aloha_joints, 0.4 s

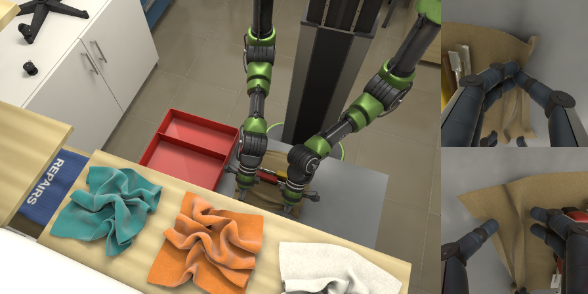R joints -15 -7 94 -13 -49 -159, 473 -135 36, 0 0 -100, -100 1 0, 38, tips 0 -29 145, 12 27 147, -12 27 147. L joints -31 0 88 -23 -55 -142, 476 24 45, -2 0 -100, 100 -1 -2, 0, tips 0 7 146, 12 -3 148, -12 -5 148. Torso joints 751. Base. Camera 891 22 1183, -42 -24 -88, -37 93 -8
[-0.540, 0.007, 1.533, -0.400, -0.968, -2.475, 0.00, 0.000, 0.007, 0.146, 0.012, -0.003, 0.148, -0.012, -0.005, 0.148, -0.262, -0.118, 1.635, -0.226, -0.850, -2.782, 0.31, 0.000, -0.029, 0.145, 0.012, 0.027, 0.147, -0.012, 0.027, 0.147, 0.751, 0.000, 0.000, 0.000]

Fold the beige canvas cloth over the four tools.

[-0.540, 0.007, 1.534, -0.400, -0.969, -2.475, 0.00, 0.000, -0.005, 0.141, 0.012, 0.006, 0.144, -0.012, 0.005, 0.144, -0.224, -0.058, 1.565, -0.198, -0.831, -2.828, 0.31, 0.000, -0.029, 0.145, 0.012, 0.027, 0.147, -0.012, 0.027, 0.147, 0.751, 0.000, 0.000, 0.000]
